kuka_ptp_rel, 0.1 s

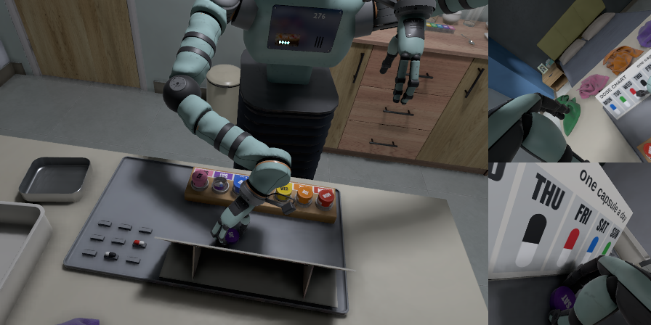R joints 67 30 -65 74 75 -122 156, 579 -172 18, 0 0 -100, 50 -87 0, 33, tips 13 16 105, 18 62 105, 3 63 105. L joints 122 65 -80 113 118 -99 107, 474 108 391, 0 0 -100, -100 0 0, 81, tips 13 10 103, 18 -89 104, 3 -90 105. Torso joints 246. Base. Camera 1042 -196 721, -71 5 -70, 0 100 7

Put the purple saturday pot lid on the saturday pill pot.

R: PTP_REL {A1 0.29, A2 0.87, A3 0.42, A4 1.66, A5 0.82, A6 -1.01, A7 -0.24}
R: GRIP(18.1)
L: PTP_REL {A1 0.03, A2 0.02, A3 0.00, A4 0.06, A5 0.02, A6 -0.02, A7 0.05}
